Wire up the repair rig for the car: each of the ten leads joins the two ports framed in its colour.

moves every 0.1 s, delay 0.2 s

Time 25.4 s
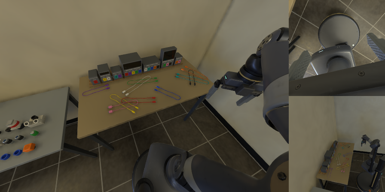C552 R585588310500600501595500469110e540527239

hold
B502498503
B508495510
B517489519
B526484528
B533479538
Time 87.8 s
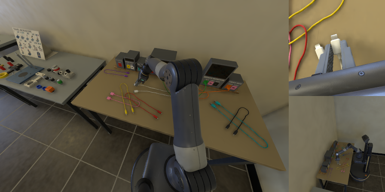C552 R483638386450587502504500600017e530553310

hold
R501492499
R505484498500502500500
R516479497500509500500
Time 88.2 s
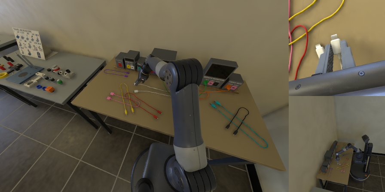C552 R483637386450587502504500600017e530553309

R527478496500516500500
R538482496500522500500
R544489495500527500500
R547495495500529500500
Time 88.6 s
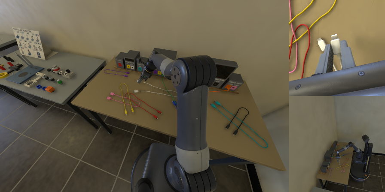C552 R494628385452587513526500597017e536545301

R549497495500530500500
R549498494500530500500
R549499494501530499500
R549499494501529499500
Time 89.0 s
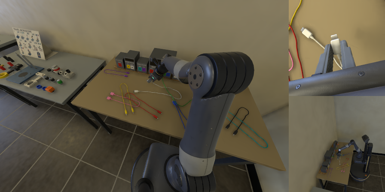C552 R514627383462586532566501575017e542537290

R549499494500529500500
R550500494500530500500
R550500495500530499500
R549501497500530499500
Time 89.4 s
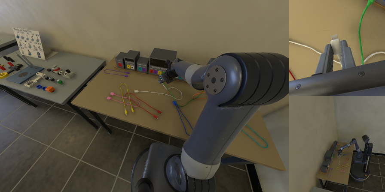C552 R536627381480586546592501539017e546533282

R549503501500530500500
R547508510500530500500
R541512519500529500500
R530514529500523499500
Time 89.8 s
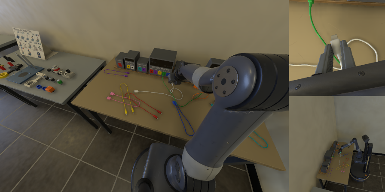C552 R557629382501586550600501496017e549533282

R518515533500516499500
R510512529
R506506520501502500500
R504502509
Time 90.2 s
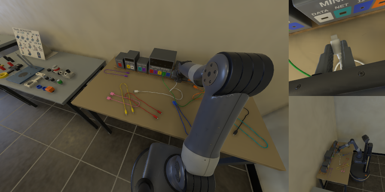C552 R566636395514587548596500471017e550540295

hold
R500499499
hold
hold
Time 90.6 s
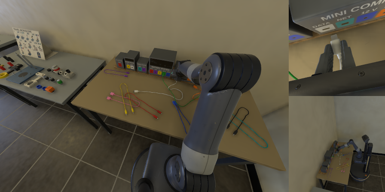C552 R567636397514586548596500471017e551542297

hold
hold
R500500499
hold
hold
R500499499
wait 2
R498499503499501500500
R497498506499502500500
R496499507499502500500
R497498507499502501500
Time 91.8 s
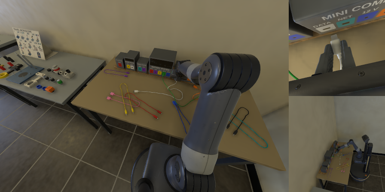C552 R566636399515587547595500469017e550542299

R499499505
R501499504
R502499504
R502499505
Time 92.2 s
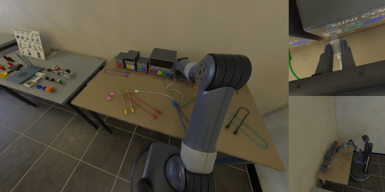C552 R565636401515588546595500468017e550544301

R503500507501500500500
R504500510
R505500512502500499500
R505500512503500499500
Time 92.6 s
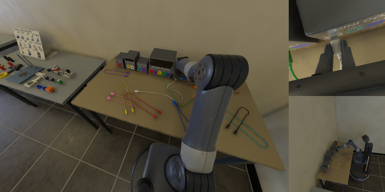C552 R566636403515588545595501468017e550545303

hold
hold
R503500505502500500500
R502500502501500500500
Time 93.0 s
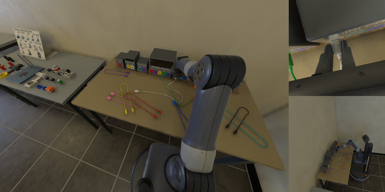C552 R566636404515588545595500468017e551546304

R501500500
R501500499
R501500499
hold
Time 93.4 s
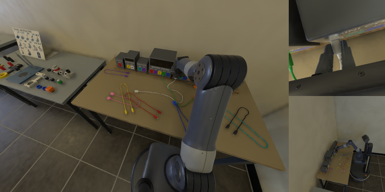C552 R566636404515588546595501468017e550545303

hold
R501500499500500500510
R501499499500500500509
R500499499
hold
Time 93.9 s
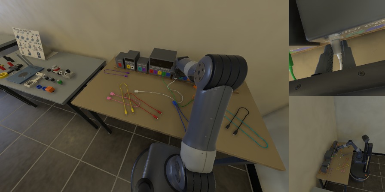C552 R566636404515588546595501468026e550545303

R500496497
R499489494
R494482488500498500500
R485479481500494500500
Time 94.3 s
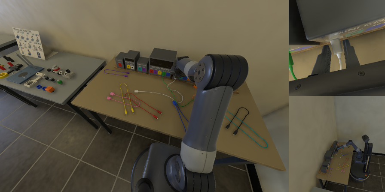C552 R566634403515588546595500468026e550544301

R475482479500487500500
R466490483500478500500
R461496487500472500505
R462498489500470500500
